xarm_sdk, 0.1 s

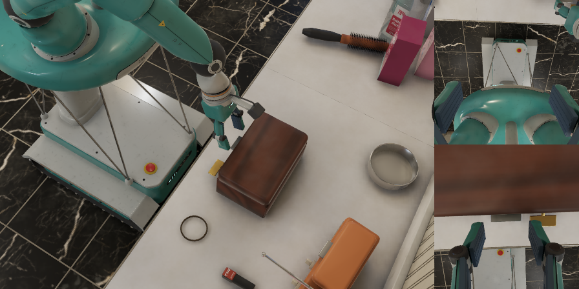R 533 -144 102, 29 0 -96, -1 -100 0, 52. L 438 35 401, 0 0 -100, 0 -100 0, 96. Camera 795 -694 1091, -24 44 -86, 86 52 3
right.set_servo_cartesian([532.6, -143.6, 102.2, 180.0, -16.8, -0.6])
right.set_gripper_position(459)
left.set_servo_cartesian([438.2, 35.1, 400.9, -180.0, 0.0, 0.0])
left.set_gripper_position(850)

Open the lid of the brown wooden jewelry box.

right.set_servo_cartesian([535.9, -143.2, 87.8, 180.0, -16.9, -0.6])
right.set_gripper_position(443)
left.set_servo_cartesian([437.7, 35.2, 401.1, -180.0, 0.0, 0.0])
